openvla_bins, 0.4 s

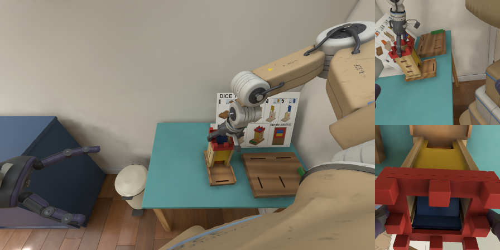R 152 58 635, -3 40 92, -100 6 -6, 97, tips 0 -57 147, 0 56 147. L -226 123 332, 88 16 44, 10 85 -51, 126, tips 0 75 146, 0 -74 147. Base. Camera 692, 0 -69 -72

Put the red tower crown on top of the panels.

128 131 132 128 128 128 167 128 114 129 128 150 131 128 128 128 128 128 128 255 128 128 128 128 128 128 128 128 128
